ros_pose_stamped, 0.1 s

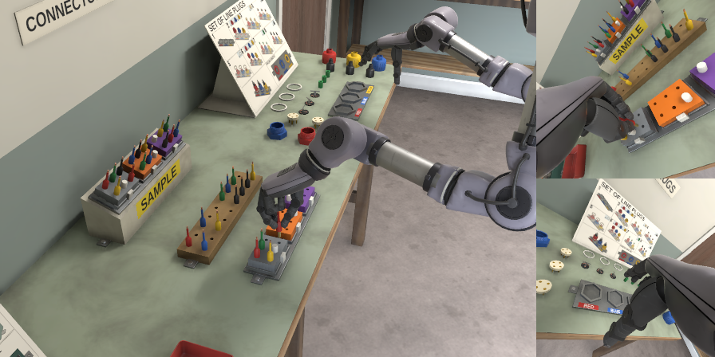R 514 -233 142, 23 0 -97, 97 -10 23, 96, tips 15 -12 123, 26 105 124, 5 106 125, -16 106 122, -40 102 103. L 406 446 84, -7 20 -98, -94 -34 -1, 2, tips 15 -38 123, 21 -54 125, 5 -56 125, -12 -43 56, -28 -40 51. Base. Camera -78 1185 786, 47 -68 -56, -82 -57 0
right_pose: {position: {x: 0.5141, y: -0.2331, z: 0.1418}, orientation: {x: 0.735, y: 0.668, z: 0.086, w: 0.077}}
right_gripper: {position: 0.0960}
right_thumb: {thumb_x: 0.0150, thumb_y: -0.0121, thumb_z: 0.1231}
right_index: {index_x: 0.0259, index_y: 0.1054, index_z: 0.1244}
right_middle: {middle_x: 0.0050, middle_y: 0.1063, middle_z: 0.1253}
right_ring: {ring_x: -0.0161, ring_y: 0.1062, ring_z: 0.1217}
right_little: {little_x: -0.0397, little_y: 0.1020, little_z: 0.1032}
left_pose: {position: {x: 0.4063, y: 0.4465, z: 0.0838}, orientation: {x: -0.814, y: 0.571, z: 0.085, w: 0.064}}
left_gripper: {position: 0.0017}
left_thumb: {thumb_x: 0.0146, thumb_y: -0.0381, thumb_z: 0.1232}
left_index: {index_x: 0.0210, index_y: -0.0541, index_z: 0.1254}
left_middle: {middle_x: 0.0050, middle_y: -0.0556, middle_z: 0.1250}
left_ring: {ring_x: -0.0118, ring_y: -0.0431, ring_z: 0.0557}
left_little: {little_x: -0.0277, little_y: -0.0399, little_z: 0.0511}
base: {forward: 0.0000, left: 0.0000, turn_left: 0.000}

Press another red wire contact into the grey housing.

right_pose: {position: {x: 0.5138, y: -0.2328, z: 0.1417}, orientation: {x: 0.735, y: 0.668, z: 0.086, w: 0.077}}
left_pose: {position: {x: 0.4062, y: 0.4464, z: 0.0802}, orientation: {x: -0.814, y: 0.572, z: 0.087, w: 0.061}}
left_gripper: {position: 0.0000}
left_thumb: {thumb_x: 0.0188, thumb_y: -0.0695, thumb_z: 0.1066}
left_index: {index_x: 0.0190, index_y: -0.0352, index_z: 0.1164}
left_middle: {middle_x: 0.0050, middle_y: -0.0385, middle_z: 0.1150}
left_ring: {ring_x: -0.0116, ring_y: -0.0432, ring_z: 0.0557}
left_little: {little_x: -0.0275, little_y: -0.0400, little_z: 0.0511}
base: {forward: 0.0000, left: -0.0001, turn_left: 0.000}
